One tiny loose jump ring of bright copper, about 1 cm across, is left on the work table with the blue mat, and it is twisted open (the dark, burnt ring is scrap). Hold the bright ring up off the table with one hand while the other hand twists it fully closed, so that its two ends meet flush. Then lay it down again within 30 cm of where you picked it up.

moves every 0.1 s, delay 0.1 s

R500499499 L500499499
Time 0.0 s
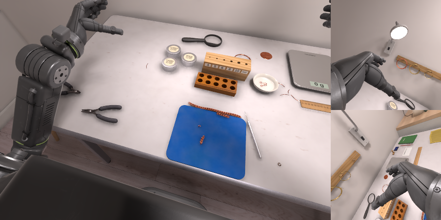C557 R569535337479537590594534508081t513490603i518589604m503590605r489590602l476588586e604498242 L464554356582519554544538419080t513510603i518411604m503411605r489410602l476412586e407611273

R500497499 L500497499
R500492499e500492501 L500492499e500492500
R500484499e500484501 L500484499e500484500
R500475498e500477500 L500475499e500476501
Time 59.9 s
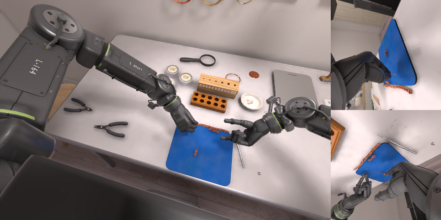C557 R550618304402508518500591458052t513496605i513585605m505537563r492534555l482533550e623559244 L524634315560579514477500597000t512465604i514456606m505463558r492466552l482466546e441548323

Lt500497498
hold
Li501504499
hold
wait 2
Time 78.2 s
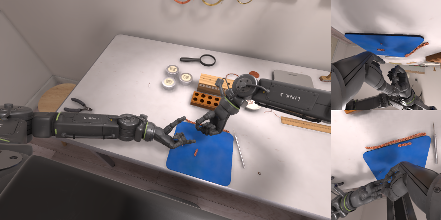C558 R525622308408520467527594481000t514535589i517544591m505537557r491535551l482534546e604562273 L519623307592473530460432562045t513499605i513419605m505464562r491466555l482468550e402589293

Ri500498499 Lt500488500i500512500
Lt500487500i500513500
Lt500485500i500513500
Li500513500
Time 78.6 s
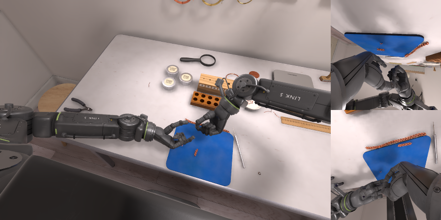C558 R525622308408520467527594481000t514535589i517543591m505537557r491535551l482534546e604562273 L519623307592473530460432562023t513484605i513434605m505464562r491466555l482468550e403589293

Lt500492500i500512500
Lt501494498i501510498m500500499
Lt500501500i500501500m500500501
Lt500499500i500501500m500500501
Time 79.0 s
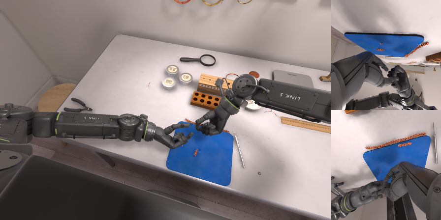C558 R525622308408520467527594481000t514535589i517543591m505537557r491535551l482534546e604562273 L519623307592473530460432562008t513476604i513446604m505464562r491466555l482468550e403589293

Lt501484495i502515495m500500499r500500499l500499499
Lt500500501i500500501m499500500r501500500l500500501
Lt500493498i500506499m500500499l500499500
Lt499508502i498492503m500500501r500500501l500500501
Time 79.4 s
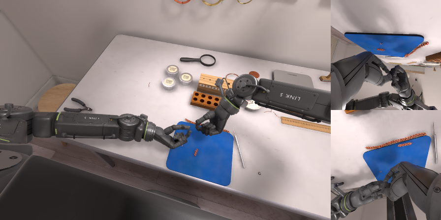C558 R525622308408520467527594481000t514535589i517543591m505537557r491535551l482534546e604562273 L519623307592473530460432562002t513471603i513449604m505464562r492466555l482467550e403589293

Li499496501
hold
L501500500
hold
